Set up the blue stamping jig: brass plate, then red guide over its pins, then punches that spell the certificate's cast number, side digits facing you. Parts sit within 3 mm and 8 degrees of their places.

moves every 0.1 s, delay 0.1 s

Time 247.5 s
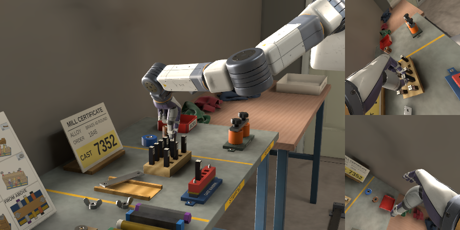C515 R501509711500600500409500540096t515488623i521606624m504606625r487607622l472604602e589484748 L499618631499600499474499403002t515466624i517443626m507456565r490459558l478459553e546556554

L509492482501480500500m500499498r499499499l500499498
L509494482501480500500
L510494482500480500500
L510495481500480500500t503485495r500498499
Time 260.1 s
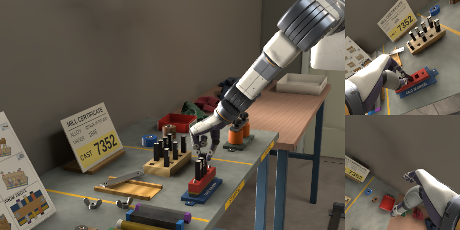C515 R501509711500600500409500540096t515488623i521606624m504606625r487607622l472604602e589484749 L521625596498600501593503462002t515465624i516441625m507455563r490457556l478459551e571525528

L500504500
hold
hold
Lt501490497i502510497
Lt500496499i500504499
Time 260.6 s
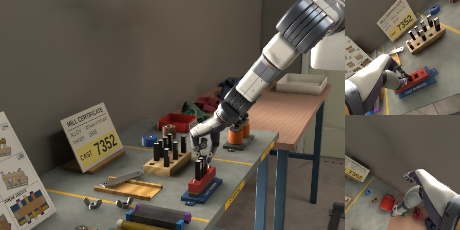C515 R501509711500600500409500540096t515488623i521606624m504606625r487607622l472604602e589484749 L521626596497600501593503462002t515465624i516441625m507455563r490457556l478459551e571525528

Lt500501500i500499500
Lt500503500i499497500
Lt500504500i499497500
Li500497500
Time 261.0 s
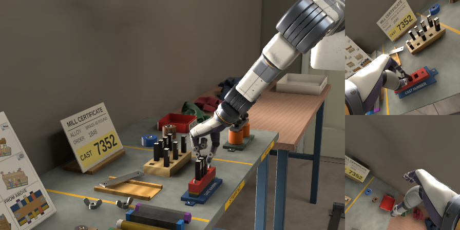C515 R501509711500600500409500540096t515488623i521606624m504606625r487607622l472604602e589484749 L521626596498600501593503462004t515467624i515439625m507455563r490457556l478459551e571525528

Lm500500502r500501501l500501501
Lm500499504r500501502l501502503
Lm499500505r500502506l500502505
L500496500m499502508r500501504l500501503
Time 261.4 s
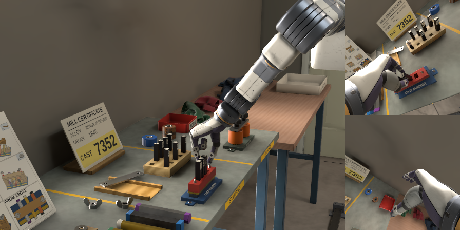C515 R501509711500600500409500540096t515488623i521606624m504606625r487607622l472604602e589484749 L521627596498600501593503462009t515470624i515437626m507455565r490458557l478460552e571525528

L500491500m499502506r500501507l500500502
L499484502m500500503r500501505l501500502
L496480507m500500502
L490483520m500500502
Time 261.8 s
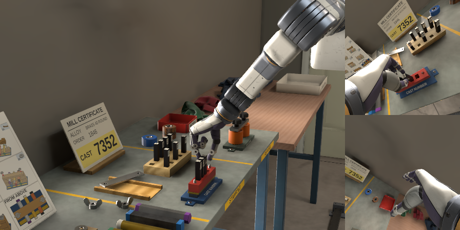C515 R501509711500600500409500540096t515488623i521606624m504606625r487607622l472604602e589484749 L521622596498600501593503462008t515470624i516436626m506456572r490460565l479461556e572523527

L483488534m500500502r500500501l500500502
L478495546499500499500m500500502
L475499551499500499500m500500501l500500502
L474501553e463540529
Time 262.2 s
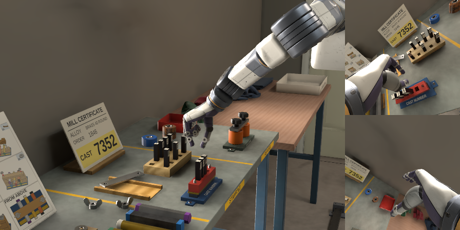C515 R501509711500600500409500540096t515488623i521606624m504606625r487607622l472604602e589484748 L514618611498600500593502462008t515470624i516436626m506456574r490460566l479461558e563535533

L474501553500501500500e462534534
L474501553
L475502553499501499500
L475502553
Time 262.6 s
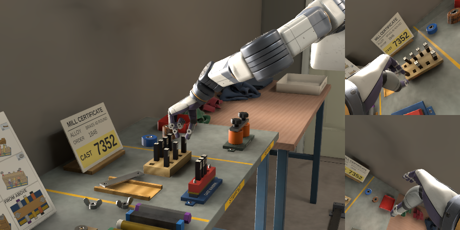C515 R501509711500600500409500540096t515488623i521606624m504606625r487607622l472604602e589484748 L503619632499600500592501461008t515470624i516436626m506457574r490460566l479461559e548548548

L475503552
L478507545
L482509536
L490512521
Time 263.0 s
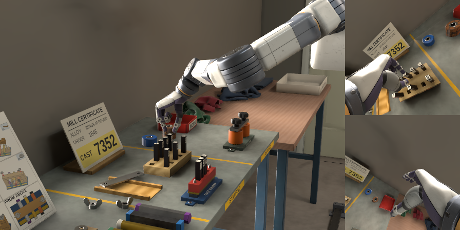C515 R501509711500600500409500540096t515488623i521606624m504606625r487607622l472604602e589484748 L494621652500600499592499461008t515470624i516436626m506457574r490460566l479461559e539557565

L496512509
L499509501
L500504500
L500501499
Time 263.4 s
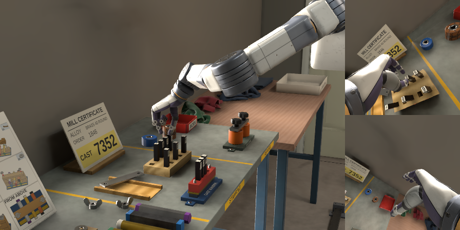C515 R501509711500600500409500540096t515488623i521606624m504606625r487607622l472604602e589484748 L492625656500600499592500461008t515470624i516436626m506457574r490460566l479461559e538559568

hold
hold
L500504500500501500500
L500509499
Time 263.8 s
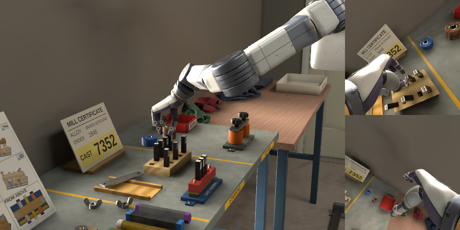C515 R501509711500600500409500540096t515488623i521606624m504606625r487607622l472604602e589484748 L492625656500600499592500461008t515470624i516436626m506457574r490460566l479461559e538560568

L500513499e500501501
L500513500
L499511500
L500509500
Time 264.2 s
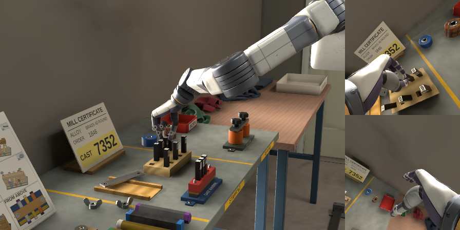C515 R501509711500600500409500540096t515488623i521606624m504606625r487607622l472604602e589484748 L492629656500600499592500460008t515470624i516436626m506457574r490460566l479461559e538560568

hold
hold
hold
Lt500495500i500505500
hold
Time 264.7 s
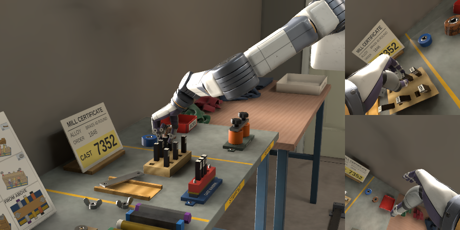C515 R501509711500600500409500540096t515488623i521606624m504606625r487607622l472604602e589484748 L492631656500600499592500460008t515470624i516436626m506457574r490460566l479461559e539561569

Li500506500
Lt501500500i500503500
Lt501495498i501506498m500500499r500500499
Lt502489496i502511496m500500497r500500497l500500498
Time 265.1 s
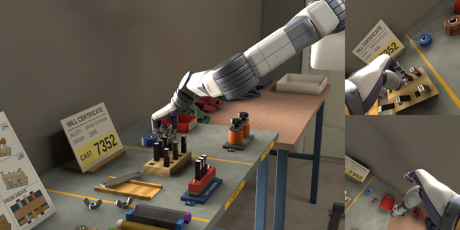C515 R501509711500600500409500540096t515488623i521606624m504606625r487607622l472604602e589484748 L492631656500600499592500460003t514467625i515440626m506457574r490460566l479461559e539561569

Lt501484495i502514495l501500497
Lt501485495i502513495m500500497r500500497
L500496501m500500497r500500497l501499497
L500490500m500500497r500500497
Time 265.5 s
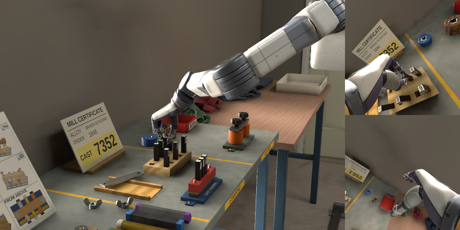C515 R501509711500600500409500540096t515488623i521606624m504606625r487607622l472604602e589484748 L492631656500600499592500460001t515465624i516442625m506456571r490460563l479461557e538561569

L500477499m500500497r500500497l500500498
L501462498m500500497r500500497l500500498
L504453493
L510452484501500500500i502514495m500500497r500499497l500499498
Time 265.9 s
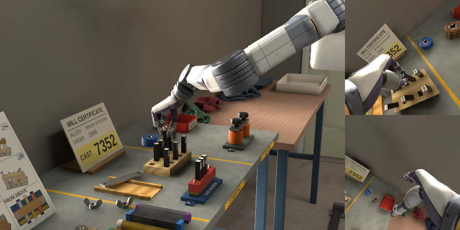C515 R501509711500600500409500540096t515488623i521606624m504606625r487607622l472604602e589484748 L492620655499600499592500460001t515465624i516442625m506456567r490460559l479460554e538556565

L516462471
L523476460m500500497l500499498e520475460
L527491453500499500500e527476457
L528501451m500499498r499499499l500499499e532477458
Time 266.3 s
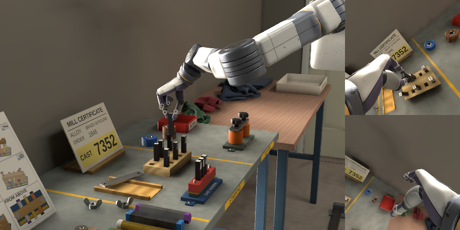C515 R501509711500600500409500540096t515488623i521606624m504606625r487607622l472604602e589484749 L500607643499600500592501461001t515465624i516442625m507456565r491459557l479459552e545547550

L529507450e536475459
L529509451500500500500e537472463
L530510451500500501500r500498499e538468467
L530510450
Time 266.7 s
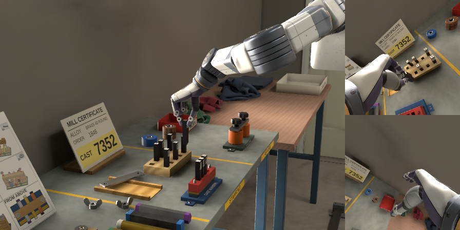C515 R501509711500600500409500540096t515488623i521606624m504606625r487607622l472604602e589484749 L511610623498600501592502461002t515465624i516442625m507455563r490458556l478458551e560535534

L527511453
L524513457500499500500
L519515469
L510514483
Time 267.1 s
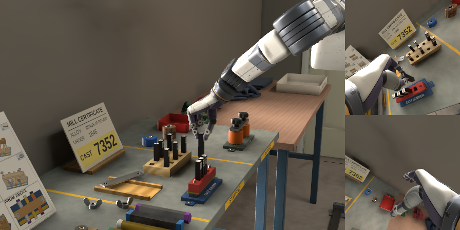C515 R501509711500600500409500540096t515488623i521606624m504606625r487607622l472604602e589484749 L521614606497600501592503462002t515465624i516442625m507455563r490457556l478458551e570525528

L503511494
L500506498
hold
hold
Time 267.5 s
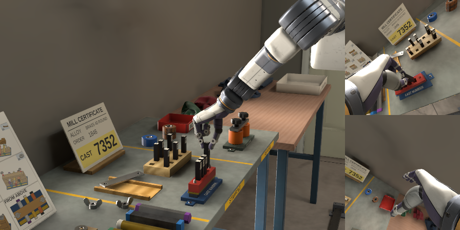C515 R501509711500600500409500540096t515488623i521606624m504606625r487607622l472604602e589484749 L523618601497600501593503462002t515465624i516442625m507455563r490457556l478458551e572523527

hold
L500500500
L500502501
L500504501
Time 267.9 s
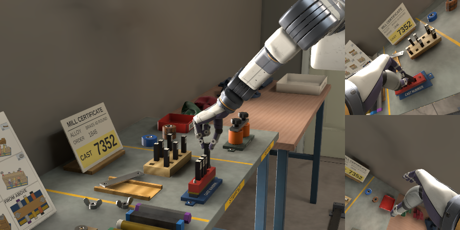C515 R501509711500600500409500540096t515488623i521606624m504606625r487607622l472604602e589484749 L523618601497600501593503462002t515465624i516442625m507455563r490457556l478458551e572524527

L500505500
L500505499
L500505500501500500500
L500505500
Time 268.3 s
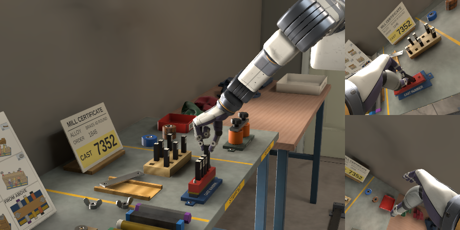C515 R501509711500600500409500540096t515488623i521606624m504606625r487607622l472604602e589484749 L523620601498600501593503462002t515465624i516442625m507455563r490457556l478458551e571525528

L500505500
L500505500
L500505500
L500505500
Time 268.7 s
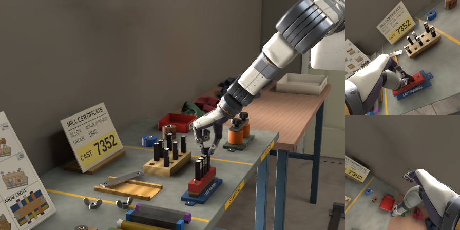C515 R501509711500600500409500540096t515488623i521606624m504606625r487607622l472604602e589484749 L523623601498600502593503462002t515465624i516442625m507455563r490457556l478458551e570526528

L500505500
L500505500
L500505500
L500505500
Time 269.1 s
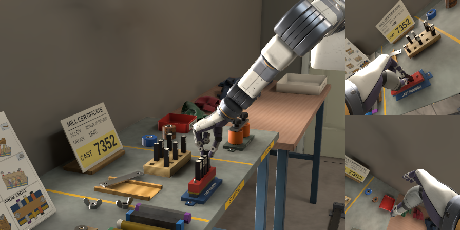C515 R501509711500600500409500540096t515488623i521606624m504606625r487607622l472604602e589484749 L523625601498600502593503462002t515465624i516442625m507455563r490457556l478458551e570527528

L500505500
L501504500
hold
hold
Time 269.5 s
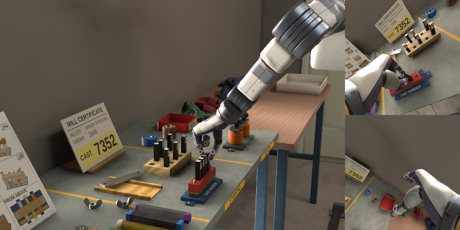C515 R501509711500600500409500540096t515488623i521606624m504606625r487607622l472604602e589484749 L523626601497600502593503462002t515465624i516442625m507455563r490457556l478458551e569528529

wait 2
Lt501493498i501507498
Lt500501500i500501500
Lt500502500i500498500
Lt500504500i500496500
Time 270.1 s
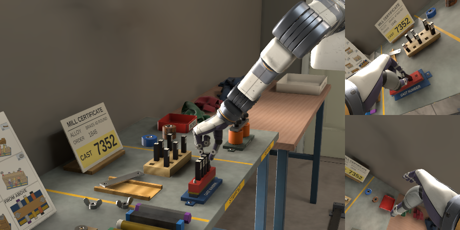C515 R501509711500600500409500540096t515488623i521606624m504606625r487607622l472604602e589484749 L523626601497600502593503462003t514466624i516441626m507455563r490457556l478458551e569528529

hold
hold
Lt501500500m500500502r500501501l500501501
Li499499500m500502504r500502504l500502504
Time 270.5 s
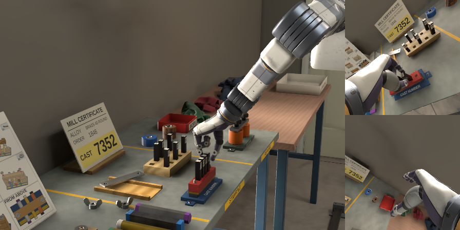C515 R501509711500600500409500540096t515488623i521606624m504606625r487607622l472604602e589484749 L524627601498600502593503462008t514469624i516437626m507455563r490457556l478458551e569528529

L500497500t500500501m500501503r500501503l500501503
L500493500m500501506r500502506l501501505
L499483498t500501501r500501504
L498471496t500501500r500500504l500500503
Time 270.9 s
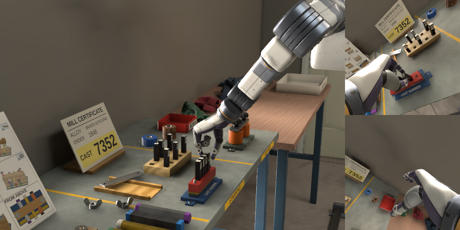C515 R501509711500600500409500540096t515488623i521606624m504606625r487607622l472604602e589484749 L524625601498600501593503462008t515470625i515436626m507457568r490459561l478460555e569528529

L493461487m500500502r500500503l500500502
L489458474m500500502l500500502
L485461464t500510500i500490500r500500502
L483465459t500513500i500487500m499500502r500500502
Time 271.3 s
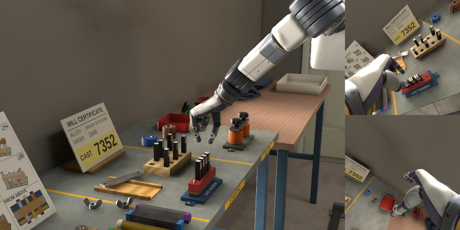C515 R501509711500600500409500540096t515488623i521606624m504606625r487607622l472604602e589484749 L519608592498600501593503462011t515472625i515435626m507457572r490459565l478460559e580512525

L484473464m499500502e522468500
L488482475r500501501l501501501
L493490486
L497496494
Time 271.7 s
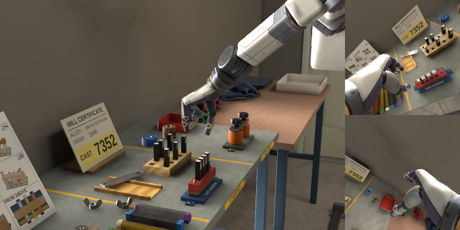C515 R501509711500600500409500540096t515488623i521606624m504606625r487607622l472604602e589484748 L515599581498600502593503462028t515483625i515423626m506457574r490460566l479461560e586502526

hold
L500500500
hold
hold
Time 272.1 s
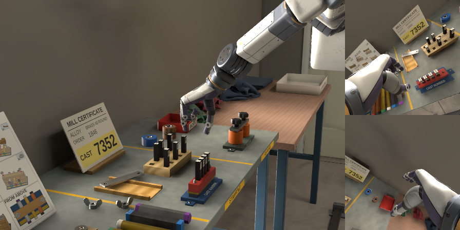C515 R501509711500600500409500540096t515488623i521606624m504606625r487607622l472604602e589484748 L514599581498600502593503462028t515483625i515423626m506457574r490460566l479461560e586502526

hold
hold
hold
hold
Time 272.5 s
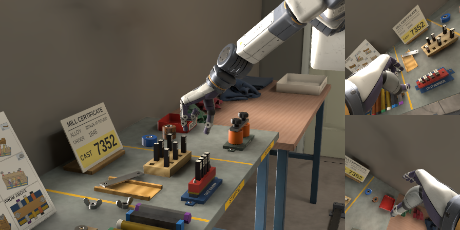C515 R501509711500600500409500540096t515488623i521606624m504606625r487607622l472604602e589484748 L514599581498600501593503462028t515483625i515423626m506457574r490460566l479461560e586502526

done
